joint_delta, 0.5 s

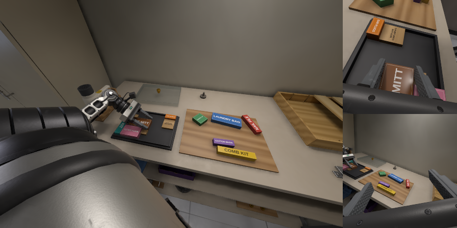R joints -4 27 62 137 -60 90 -51, 283 -287 330, 60 80 -7, 74 -52 43, 110. L joints -30 44 37 98 -77 84 -81, 309 405 39, 39 -69 -61, -87 -49 0, 57. Torso joints 376. Base. Head 42 44. Camera 101 55 473, 54 48 -69, 67 -74 0

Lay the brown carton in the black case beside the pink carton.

L500500500500500500499529 B500500500 E499500
